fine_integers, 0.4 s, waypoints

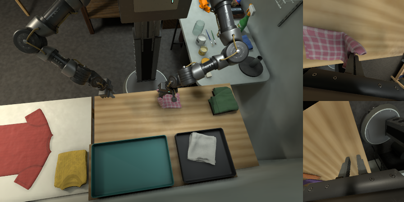R 364 -295 880, 6 34 -94, -98 18 0, 20. L 418 12 895, -6 -32 -95, -17 -93 32, 3. Base. Camera 827 -165 1831, -37 11 -92, 16 99 5
36444,-29481,87961,-18277,21923,3230,2000,41775,1198,89506,28020,-2539,-395,253,0,0,0

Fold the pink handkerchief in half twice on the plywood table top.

36441,-29391,87996,-18282,21930,3221,2000,42021,3011,89755,27134,-2443,-545,0,8,0,-1
